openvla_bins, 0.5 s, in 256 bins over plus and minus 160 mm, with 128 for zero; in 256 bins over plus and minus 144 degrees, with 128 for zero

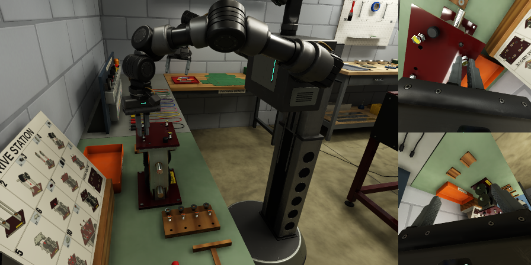R -119 -321 1285, -18 98 -3, 95 17 -26, 100. L -185 -3 807, -4 90 43, -89 17 -43, 12. Camera 1394, 4 -90 -43

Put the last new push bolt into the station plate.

128 128 128 128 128 128 231 128 128 128 126 179 152 0
